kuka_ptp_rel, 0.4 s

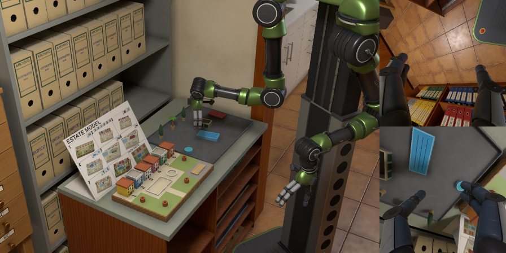R joints 48 -14 107 -36 -77 -110, 249 -499 914, 2 1 -100, 41 91 2, 68, tips 0 -43 145, 12 42 147, -12 42 147. L joints -3 -41 125 0 -99 3, 235 216 923, 43 0 -90, -90 1 -43, 126, tips 0 75 145, 12 -74 147, -12 -74 147. Torso joints 792. Base. Camera 1261 1211 2095, -42 -74 -52, -87 49 0

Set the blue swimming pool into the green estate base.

R: PTP_REL {A1 10.35, A2 0.71, A3 -5.78, A4 -1.93, A5 -0.46, A6 8.45}
R: GRIP(68.1)
